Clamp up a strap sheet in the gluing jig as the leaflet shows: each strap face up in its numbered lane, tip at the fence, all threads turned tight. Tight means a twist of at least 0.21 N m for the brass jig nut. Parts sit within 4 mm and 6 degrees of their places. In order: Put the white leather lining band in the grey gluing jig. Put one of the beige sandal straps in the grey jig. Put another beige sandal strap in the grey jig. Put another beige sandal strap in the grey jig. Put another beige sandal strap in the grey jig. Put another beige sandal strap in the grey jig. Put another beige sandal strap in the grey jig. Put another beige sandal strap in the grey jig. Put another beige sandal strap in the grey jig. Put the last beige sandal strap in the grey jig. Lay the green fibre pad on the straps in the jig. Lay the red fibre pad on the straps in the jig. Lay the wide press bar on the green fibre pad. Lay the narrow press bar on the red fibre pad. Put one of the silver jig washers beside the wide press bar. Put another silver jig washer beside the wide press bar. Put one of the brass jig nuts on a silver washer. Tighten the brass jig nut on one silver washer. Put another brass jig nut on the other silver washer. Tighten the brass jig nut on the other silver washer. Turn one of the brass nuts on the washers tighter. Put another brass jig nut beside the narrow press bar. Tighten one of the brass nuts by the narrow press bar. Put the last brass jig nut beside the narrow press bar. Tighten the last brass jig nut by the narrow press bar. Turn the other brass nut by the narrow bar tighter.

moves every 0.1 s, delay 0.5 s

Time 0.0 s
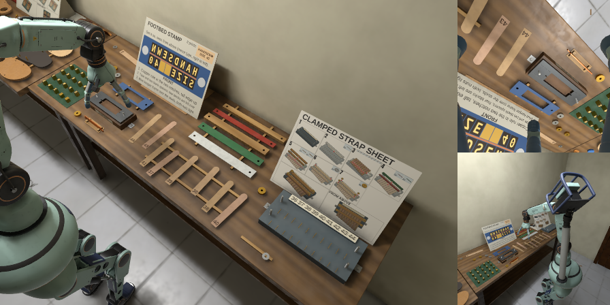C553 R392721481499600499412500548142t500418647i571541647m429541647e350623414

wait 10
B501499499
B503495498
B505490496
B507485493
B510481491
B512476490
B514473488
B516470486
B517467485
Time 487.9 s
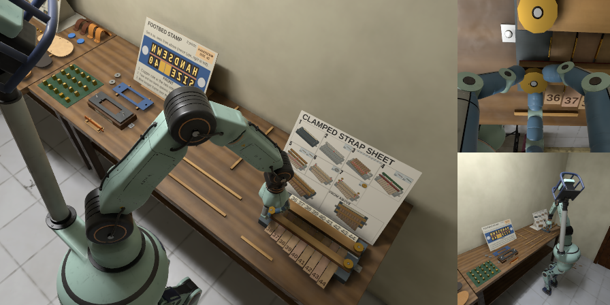C553 R534769393500600500532500405022t500481645i517509645m485511645e477641381

hold
R502498500500508500500
R501498500500515500500
R501498500501518500500
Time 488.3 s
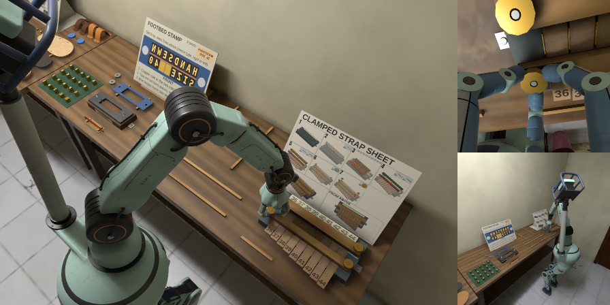C553 R534769393499600500513500401022t500481645i517509645m485512644e477641381

R501498500501517500500
R501498500500511499500
Rt501527484i464486474
Rt501527483m526475477
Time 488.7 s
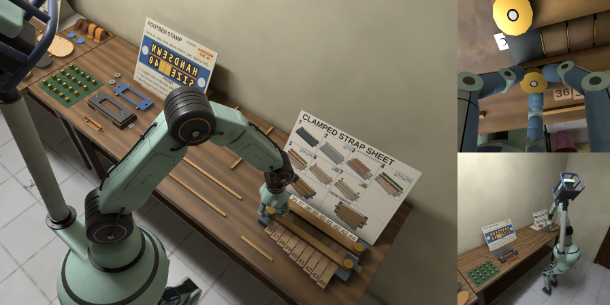C553 R534769393500600499505500400022t500481645i517509645m485512645e477641381

Rt501527483
R502498500500502500500t501527483i464487473
R502498500500507500500t501527483
R501498500500512500500t501527483
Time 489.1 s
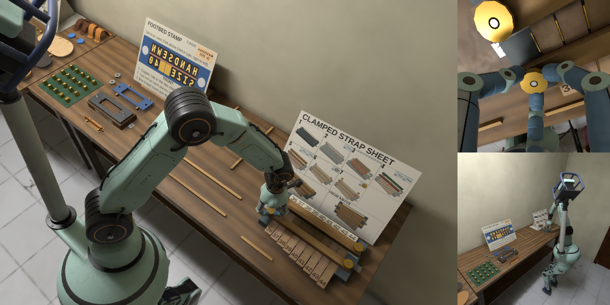C553 R534769393500600500487500401022t500481645i518508645m486512644e477641381

R501498500500514500500t501527483
R501498500500513499500t501527483
R501498500500509499500t502527484m525474477
Rt502527484i463487473
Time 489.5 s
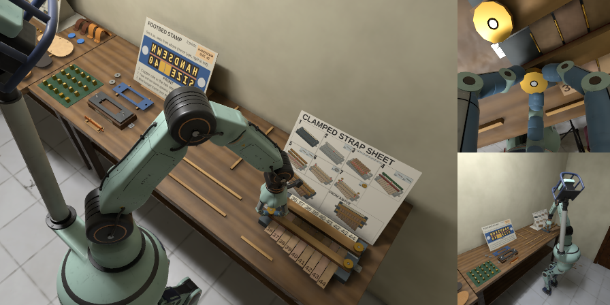C553 R534769393500600500485500401022t500481645i518508645m486512645e477641381

Rt502527484
Rt502527483
R501498500501502500500t502527483
R501498500501507500500t502527484
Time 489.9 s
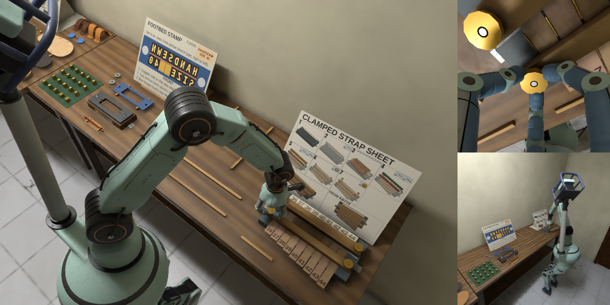C553 R534769393500600499467499406022t500481645i518508645m486512645e477641381

R501498500500512500500t502527484
R501498500500514500500t502527484i463488473m525473477
R501498500500513499500t502527484
R501498500500509499500t502527484
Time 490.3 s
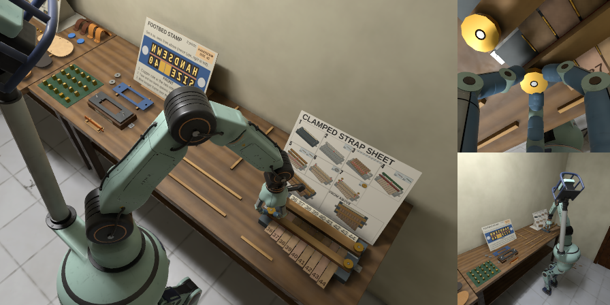C553 R534769393500600500466500406022t500481645i518509645m486512645e477641381

Rt502527484
Rt502527484m525471476
Rt502526484i465490474m526470475
R499499501500501500500t502526484
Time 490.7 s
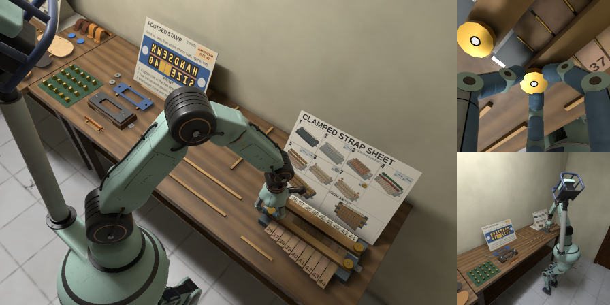C553 R534769393499600500451500413022t500481645i518508645m486512645e477641381

R499499501500503500500t502526484
R499499501500505500500t502526484
R499499501500504500500t502526484i465491475m526469475
Rt502526484m526469474
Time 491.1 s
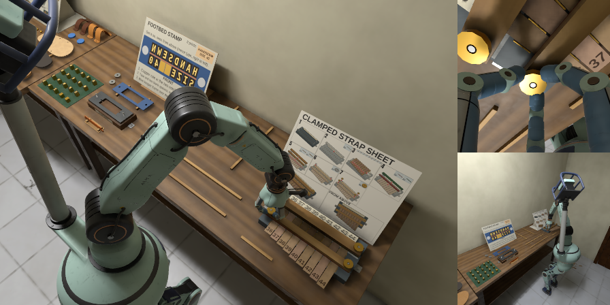C553 R534769392500600500447500415022t500481645i516507644m484513645e477641381

Rt502526484i464492474
Rt502526484m526468474
Rt502526484
Rt502526484m525468474
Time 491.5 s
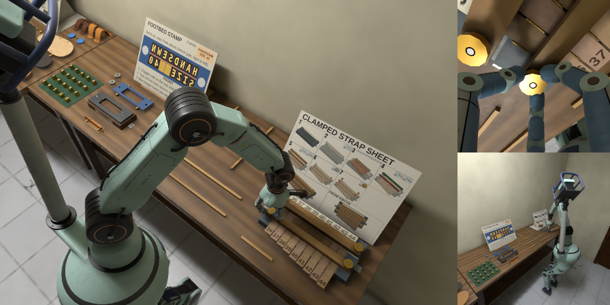C553 R534769392500600500443500418022t500481645i516507644m484514645e477641381

Rt502526484
Rt502526484i464493474
Rt502526484m525467473
Rt502526484
Rt502526484
Rt502526484i464494474m525466473
Rt502526484
Rt502526484
Rt502526484
Rt502526485i463494475
Rt502526485m525465473
Rt502526485
Rt502526484
Rt502526484i463495474
Rt502526484m525465472
Rt502526484
Rt502526485i463495475
Rt502526485
Rt502527484i473485479
Rt502529481i502482497m527478477
Rt500524486i507487505m526505489
Rt500521488i506490505m524507491
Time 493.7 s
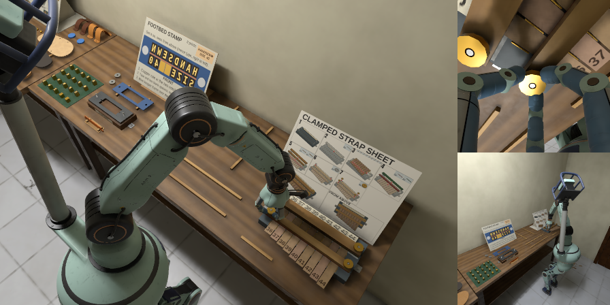C553 R534769392500600500443500418023t500480645i508516643m483512645e477641381

Rt500521489m524506492
Rt500495502i522510513m493516509
Rt500494502
R499500499500500500500i521509512m493516508
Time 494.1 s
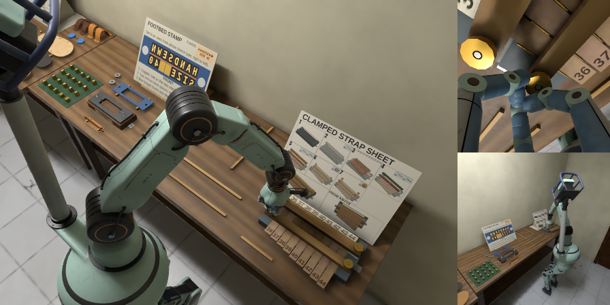C553 R535769394500600500442500418011t500487643i489501630m489486635e477642382

Rt500497499i521508511m493517508
R501505499t500500499i521507510m494516507
Rt500501500i522507510m494516506
Rt500501501i523507510m495517506
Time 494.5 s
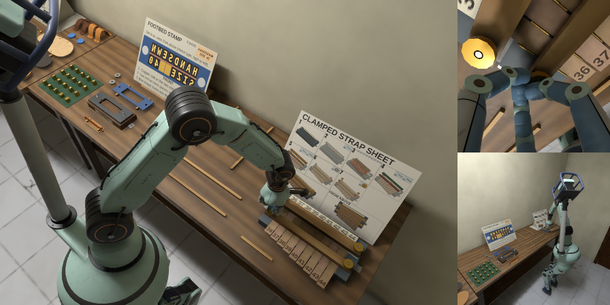C553 R535768394501600500442501418007t500484646i498502637m488489639e477641381

R500506497500496500500t500492501i533513509m489520504
R501505498499485500500t500488501i540518508m489520500
R501504498499476501500t500489500i543520507m493511498
R500504499499472501500i540520505m499499498
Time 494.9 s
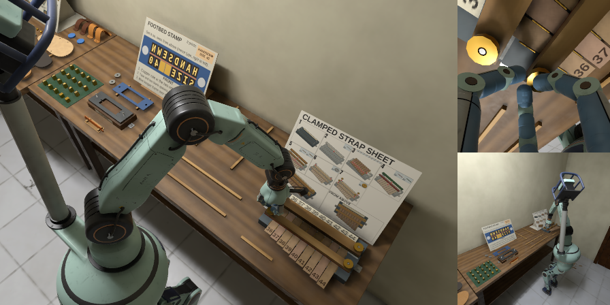C553 R535767394501600501442501419013t500482646i505505641m482500645e476641381

R500501499500472500500i508505501m503493499
R499496499500473500500i485495498m503493499
R498497498500473500500i479491498m502496499
R498498498499472500500i484493498
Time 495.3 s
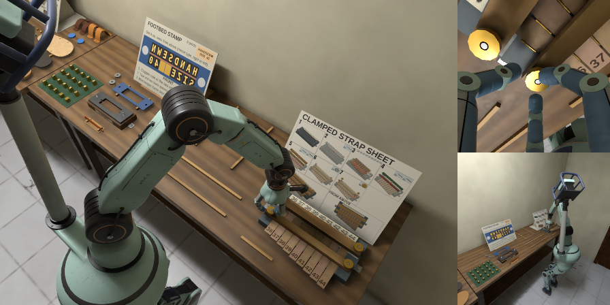C553 R535767394500600500459500409050t500472647i531515648m471523648e476641381

R498498498499473500500
R497498498499473500500
R498499498500476500500
R499500499500486500500
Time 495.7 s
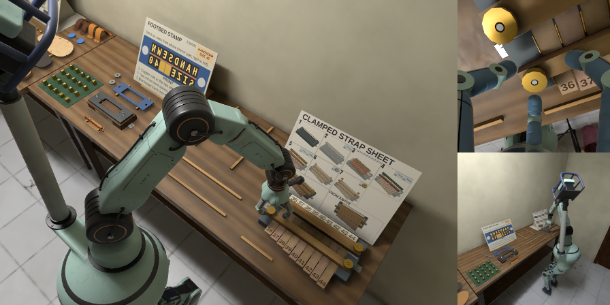C553 R535767393500600500500500400050t500470646i533518648m474516647e476640381

hold
hold
R500502501500510501500
R501504502500518501500
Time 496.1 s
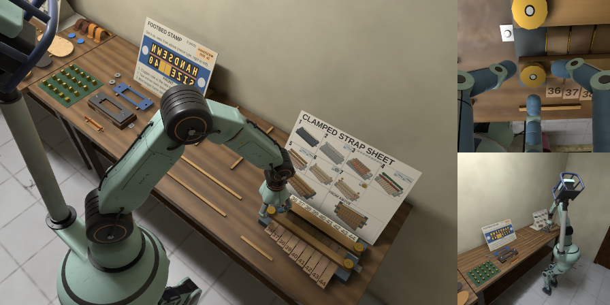C553 R534766392500600500539499408044t500470646i526515647m474515646e475639381

R501507502500513500500
R500508500
R499505499
hold
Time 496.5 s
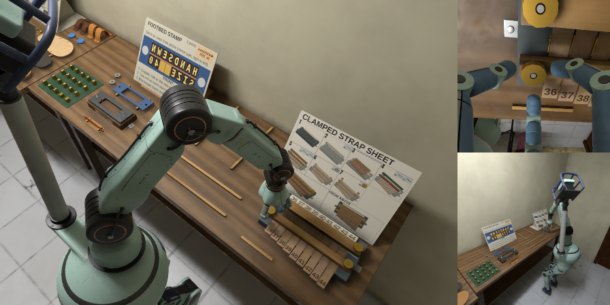C553 R534766392500600499537500407044t500470646i526515647m474515646e475640381

R500500500
hold
hold
R500500500500501500500t500508500i493496500m507496500
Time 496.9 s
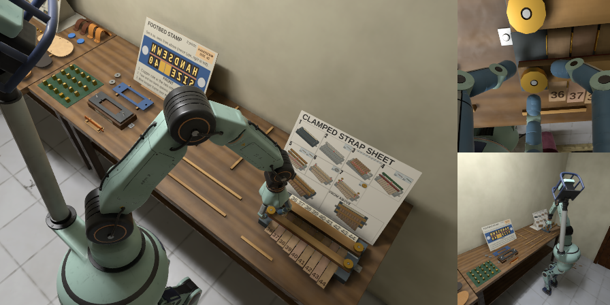C553 R534769393500600499526499403043t500470646i526515647m474515646e477641381

Rt500512500i490494500m510494500
R501500500t500511500i490494500m510494500
Rt500507497i490494496m510494496
R500500500500501500500t500516491i479488487m521488487
Rt500526484i468481475m532482475
R500500500500501500500t500528483i467481473m533481474
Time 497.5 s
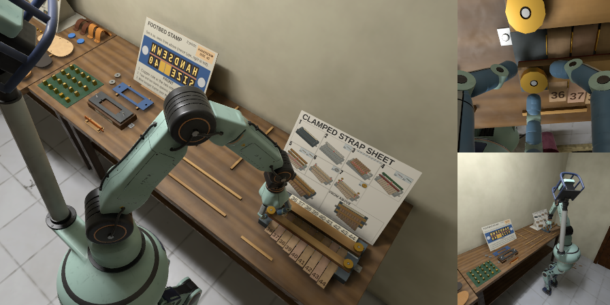C553 R534769393500600499525499403032t500477647i521512647m479512647e477641381

R500499500500503500500i467481473m533481474
R500499500500513500500
R500499500501521500500i466481473
R501499500501515500500m531479474
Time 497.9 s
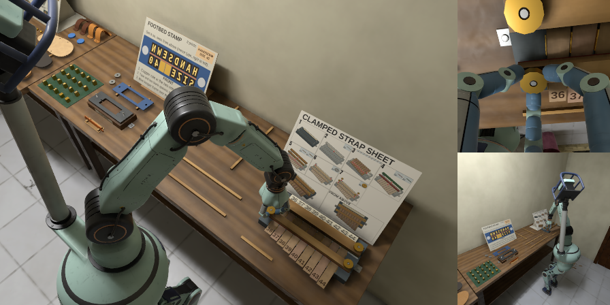C553 R534769393500600499524499403023t500480645i517509646m483510646e477641381

R501499500
Ri463486473m528476475
hold
R501499500500501500500
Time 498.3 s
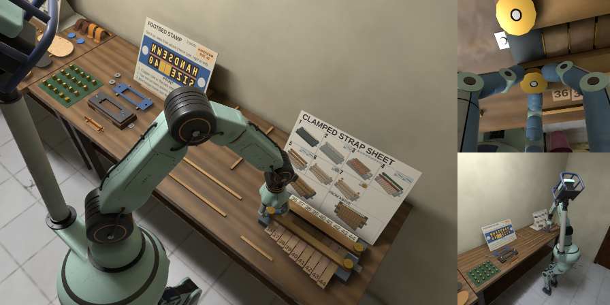C553 R534769393500600500507500400022t500481645i518507646m486512645e477641381

R501499500500503500500
R501499500500505500500i462487472m527475475
R501499500500504500500
Ri461488473m526474475
hold
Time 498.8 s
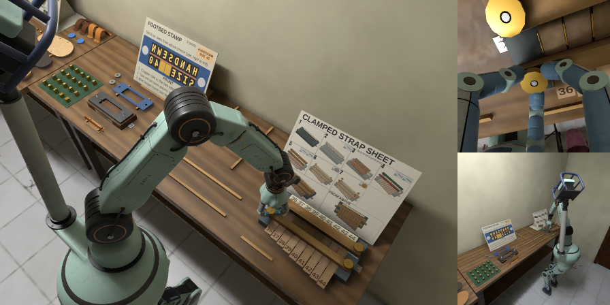C553 R534769393500600500502500400022t500481645i519506645m486512645e477641381

Ri461489472m526473474
R501499500
Rm526472474
hold
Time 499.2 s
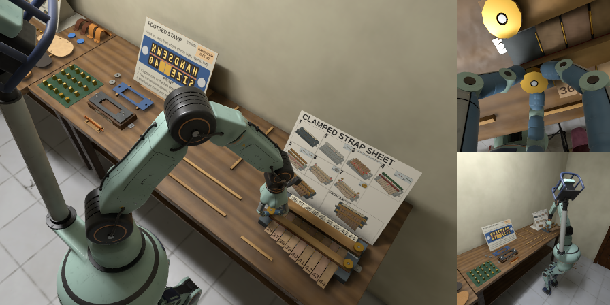C553 R534769393500600500498500400022t500481645i518507645m485512645e477641381

Rt501528483i461490472m525471474
hold
hold
Rt501527483i461490472m525470474
hold
hold
Rt501527484i463491474m527469473
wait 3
Rt501527484i464492475m528468472
hold
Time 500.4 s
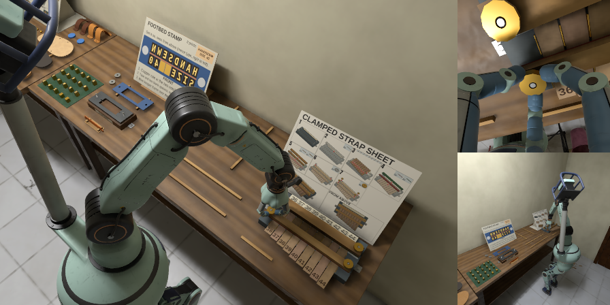C553 R535769393500600500498500400022t500481645i515507645m482511646e477642381

hold
hold
hold
Rt501527483i464493475m527467471
hold
hold
Rt501527483i464494476
hold
hold
hold
hold
hold
Rt501528483i465495477m527466471
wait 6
Rt500515493i481495490m520482487
Rt500501500i499500500m501500500
Rt500498500i502501500m498501500
Rt500496500i503503500m496501500
Rt500493500i506505500m493501500
Rt500491500i507506500m493502500
Rt500495501i507505501m496501501
Rt500498501i504503501
Ri501501501
